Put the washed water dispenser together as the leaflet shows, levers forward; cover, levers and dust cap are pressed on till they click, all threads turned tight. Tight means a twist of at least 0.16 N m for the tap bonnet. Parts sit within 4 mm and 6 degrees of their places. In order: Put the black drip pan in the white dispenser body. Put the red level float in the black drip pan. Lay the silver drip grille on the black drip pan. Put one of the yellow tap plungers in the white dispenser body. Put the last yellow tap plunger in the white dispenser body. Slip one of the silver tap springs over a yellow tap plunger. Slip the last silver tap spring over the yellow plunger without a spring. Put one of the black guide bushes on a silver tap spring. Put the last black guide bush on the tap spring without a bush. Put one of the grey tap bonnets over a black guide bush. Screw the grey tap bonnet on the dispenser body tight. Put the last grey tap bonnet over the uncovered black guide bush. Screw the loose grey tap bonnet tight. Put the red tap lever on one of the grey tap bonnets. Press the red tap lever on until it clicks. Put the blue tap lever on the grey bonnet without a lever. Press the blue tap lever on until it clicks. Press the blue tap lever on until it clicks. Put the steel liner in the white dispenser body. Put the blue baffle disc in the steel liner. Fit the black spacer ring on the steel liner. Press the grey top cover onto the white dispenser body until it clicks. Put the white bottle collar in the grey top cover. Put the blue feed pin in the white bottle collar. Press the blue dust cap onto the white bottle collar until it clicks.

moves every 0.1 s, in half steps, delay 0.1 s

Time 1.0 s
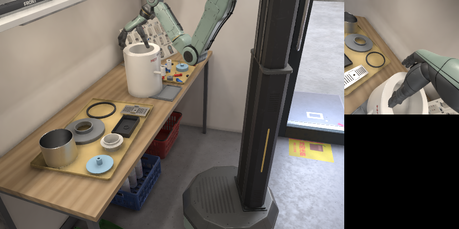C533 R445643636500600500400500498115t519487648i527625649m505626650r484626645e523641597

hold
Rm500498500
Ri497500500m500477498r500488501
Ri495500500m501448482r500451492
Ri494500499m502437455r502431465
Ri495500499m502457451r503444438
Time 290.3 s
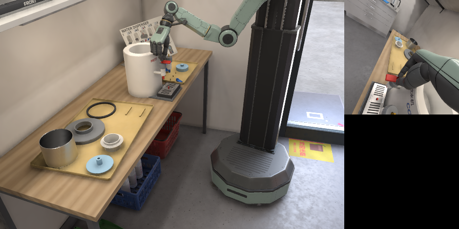C533 R482660633500600497441498419000t519544649i522567650m508552590r487548580e572639650

R500506500500522500500
R498506498500514500500t500500499i499504501
hold
hold
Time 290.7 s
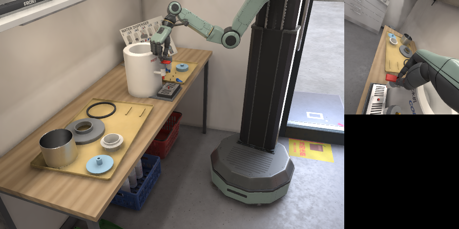C533 R482660633500600497431498427000t520544649i522567651m508552590r487548580e575640649

Ri499505501
R500504500
hold
hold
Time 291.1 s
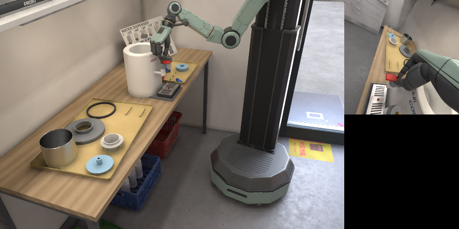C533 R482660633500600497431498427000t520544648i522568650m508552590r487548580e575641649

R498508498
R500512498
R500514498
R500518500502500498500
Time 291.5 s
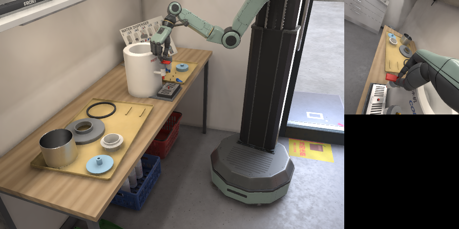C533 R482660633499600497431497427000t520544648i522568650m508552590r487548580e575641649

R500524500t500501501
R500528498
R500530500t500502500
R500528500
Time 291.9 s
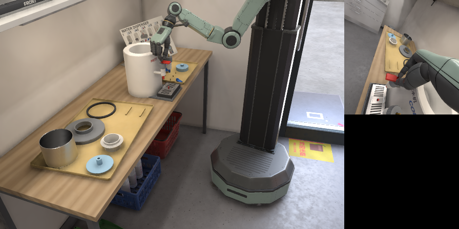C533 R482660633499600497431497427000t519543649i522567650m508552590r487548580e575641649

R500522498
R500514498t500502499i499506501
R500508500
R500502500t500502499
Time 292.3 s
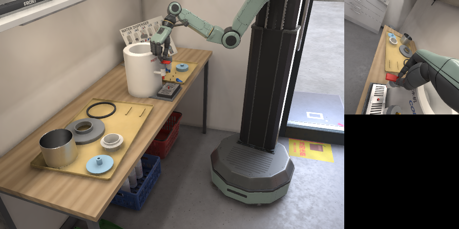C533 R482660633500600497432498427000t520544649i522568650m508552590r487548580e575641649

R500502498
Rt500505498i500497499m500500499
Rt500506498i501494498m500500497r500500498
Rm500500496r500500497
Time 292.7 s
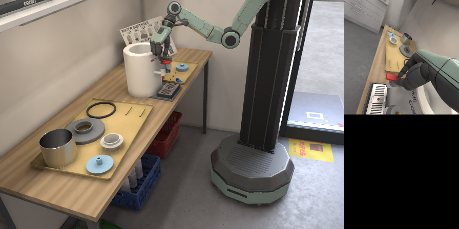C533 R482660633500600497431498427000t520546648i522568650m508552589r487548580e575640649

Rt501504499i501496499r500500497
Rt501504499i501496499m500500497r500501497
R500508500t501505499i501495499
R500512500t501506498i501495498m500500498r500501498
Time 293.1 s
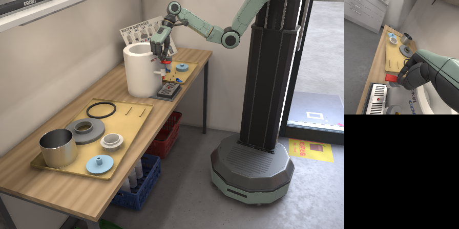C533 R482660633500600498431498427000t520549647i523565649m508553585r487549576e575640649

R502516500t501506498i501494498m500500498
R502520500t501507498i501493498m500500498r500500498
R500526500t501508498i501492497m500500497r500500498
R500532500t501509497i501491496r500501497
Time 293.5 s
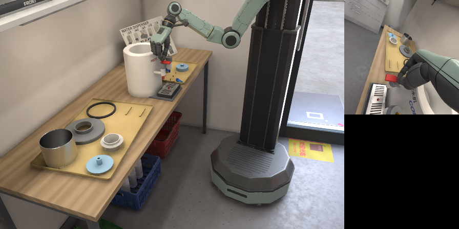C533 R482660633499600497432498427000t520550647i523564649m508553582r487550573e575640648

R502534500t501510496i501490496m500500497r500501497
R500532500t501508497i501491497m500500497r500501497
R498524500m500500497r500501497
R500514500t501509497m500501497
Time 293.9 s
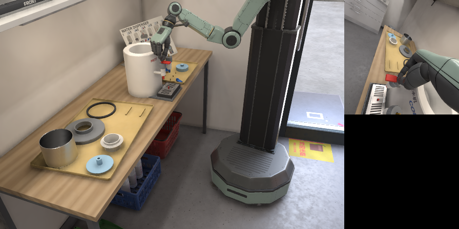C533 R482660633499600497432497427000t520550647i522564649m508553579r486551569e575640648

R500508500t501508497
R500502500t501507498i501493497
Rt501506498i501495498
Rt501505498i501496498
Rt501504499
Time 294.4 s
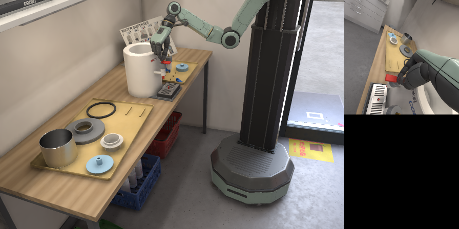C533 R482660633500600498431499427000t520550647i522564649m508554576r486552568e575640649

hold
R500498500t501506498i501493498
R500486500t500501499i500498499m500500502r500499502
R500472500t500491501i499507501m500496505r500499506
R504466504t500484502i498514501m500499511r500497511
R506468510500502502500t500486502m500500509
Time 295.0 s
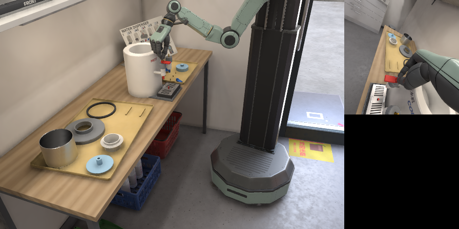C533 R482658633501600498431499427000t520550647i523564648m508554578r487551569e574640649

R517468530502504502500i499507501m500501506r500499505
R527470551504504502500m500500503
R538482577504506504500m500500502
R543494595506508506500
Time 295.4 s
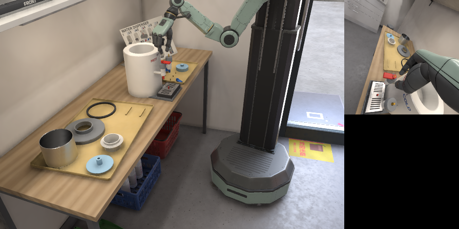C533 R485650639499600499430498429011t520535649i521578650m508552589r487548579e574640651

R543516599508510506500
R539540595508510506500
R532564587510512508500
R528578577512512508500
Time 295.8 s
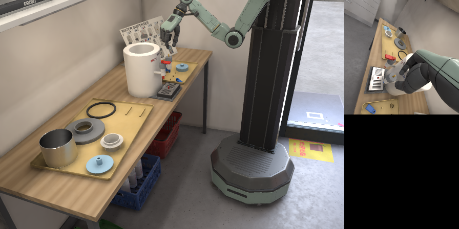C533 R494653661493600504425498434012t520534649i521578650m508552590r487548579e584644656

R524590563512512506500
R519600551512512508500
R515608540512512508500
R513610532510512508500
